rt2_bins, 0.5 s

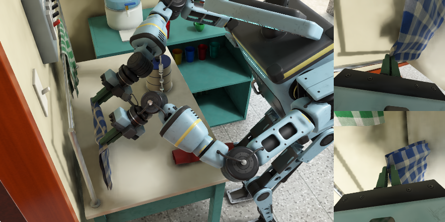R 733 -84 353, 82 0 -57, -57 0 -82, 10. L 736 122 355, 82 0 -57, -57 -1 -82, 2. Base. Camera 723 850 1145, -19 -70 -69, -96 29 -3

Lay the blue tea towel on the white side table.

0 115 127 100 128 141 128 237 116 128 100 128 141 128 246 128 128 128
